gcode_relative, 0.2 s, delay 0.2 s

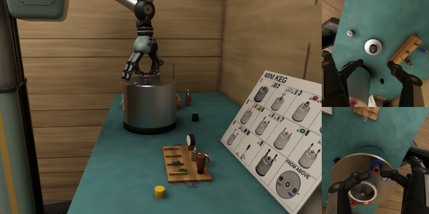R 398 -90 237, 2 -3 -100, -99 -17 -1, 20, tips 0 -20 129, 23 84 142, 0 17 131, -23 84 142. L 483 291 203, 3 -8 -100, 97 26 0, 57, tips 0 38 145, 23 -101 131, 0 -37 146, -23 -100 132. Base. Camera 177 -1038 388, 27 92 -28, 96 -28 0

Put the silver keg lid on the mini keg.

T1 G91 G1 X23.0 Y-36.0 Z17.1 A2.5 B0.6 C1.6 S22.7
T1 M100 (index) 0.0 1.0 -0.6
T1 M100 (ring) 0.0 5.1 -3.6
T2 G91 G1 X-0.3 Y-11.0 Z-33.2 A1.8 B0.6 C5.2 S57.7
